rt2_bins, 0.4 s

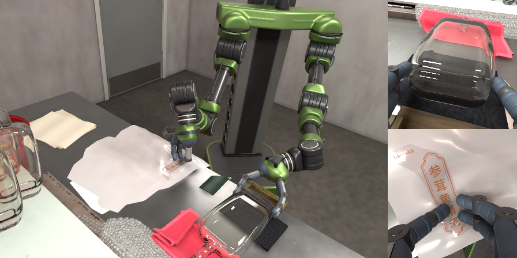R 593 -488 776, -4 -14 -99, -92 -37 9, 8, tips 0 -11 143, 12 13 146, -12 14 145. L 820 -286 806, 69 -63 -35, -67 -74 0, 103, tips 0 60 146, 12 -59 147, -12 -60 147. Camera 1351 -570 1403, -83 13 -55, 11 99 7

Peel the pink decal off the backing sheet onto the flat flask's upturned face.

0 128 128 127 127 138 121 231 128 127 129 128 128 129 128 128 128 128 128 128 128 128 128 77 128 128 128 128 128 128 128 128 128
